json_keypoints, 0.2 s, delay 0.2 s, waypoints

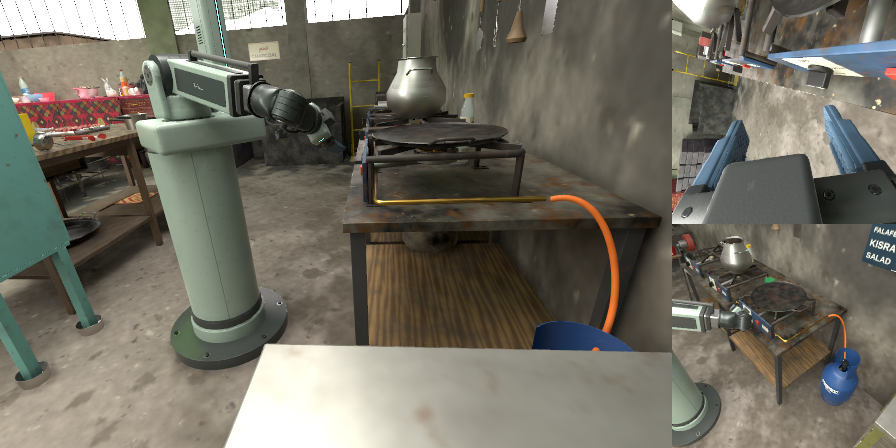R 469 253 811, -38 83 -42, 66 -8 -75, 80. Camera 1225 -344 954, -73 56 -39, 63 77 -6
{"arm": {"points": [513.7, 153.7, 860.7, 435.8, 257.1, 848.1, 501.4, 248.9, 773.1]}}

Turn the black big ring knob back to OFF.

{"arm": {"points": [489.1, 149.1, 798.6, 425.3, 260.6, 813.9, 468.5, 255.1, 727.2]}}
